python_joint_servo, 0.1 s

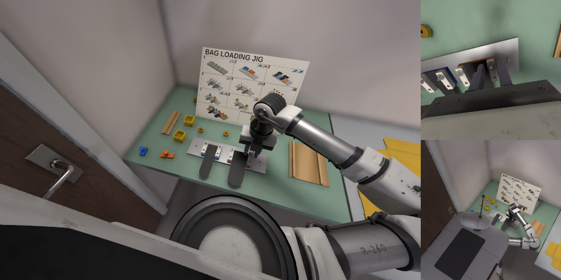R joints 75 91 -87 134 -87 92 -119, 581 -44 871, -1 0 -100, -2 -100 0, 28. Torso joints 593. Base. Camera 241 20 1375, 57 16 -81, 27 -96 0
arm.servo_j([1.301, 1.588, -1.512, 2.340, -1.510, 1.602, -2.080])
arm.gripper.move(0.028)
torso.move(0.593)
base.move(0.000, 0.000, 0.000)

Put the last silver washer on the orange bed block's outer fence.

pass
